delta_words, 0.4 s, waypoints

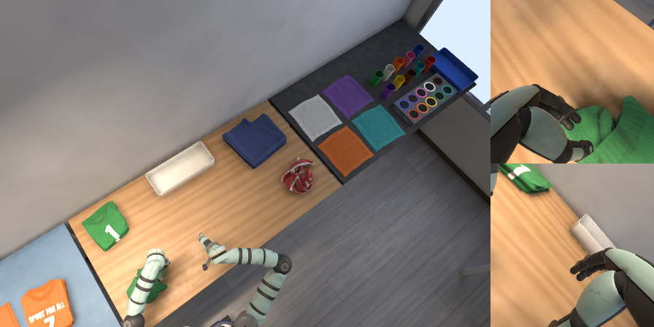R -98 1701 294, 0 100 0, -60 0 80, 75, tips 13 -5 104, 18 83 105, 3 83 105. L -325 1776 188, -48 79 -38, -59 -61 -53, 25, tips 13 -21 104, 17 -58 106, 3 -59 105. Base. Camera 2662, 5 92 39, 100 -5 0

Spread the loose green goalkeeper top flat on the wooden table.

R right 3 away 1 tipaway 0 open 1i500501501m500500500 L right 1 down 19 away 2 tipnear 3 cw 4 open 1t500500500i500500500m500500500 B500500500
